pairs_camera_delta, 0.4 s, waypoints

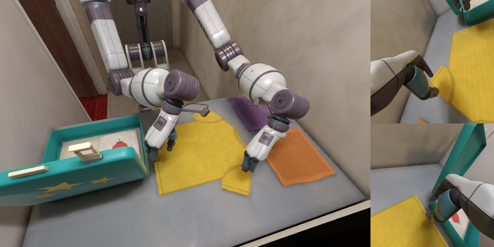R -80 105 615, -2 64 77, -70 54 -47, 23, tips 22 28 153, 23 89 155, 9 55 93. L 248 151 647, 4 69 72, 64 -57 51, 24, tips 21 -28 153, 22 -88 155, 8 -54 93. Base. Camera 690, 2 -65 -76

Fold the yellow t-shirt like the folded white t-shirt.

R: position x=+28 y=+61 z=+7 rotation rx=-0.7 ry=+11.6 rz=+13.8 thumb thumb_x=+0 thumb_y=+0 thumb_z=+0 index index_x=+0 index_y=+0 index_z=+0 middle middle_x=+0 middle_y=+0 middle_z=+0 | L: position x=-8 y=+44 z=-3 rotation rx=-5.3 ry=+11.9 rz=+7.0 grip=+1 thumb thumb_x=+0 thumb_y=+0 thumb_z=+0 index index_x=+0 index_y=+0 index_z=+0 middle middle_x=+0 middle_y=+0 middle_z=+0 | base forward=+0 left=+0 turn_left=+0.0
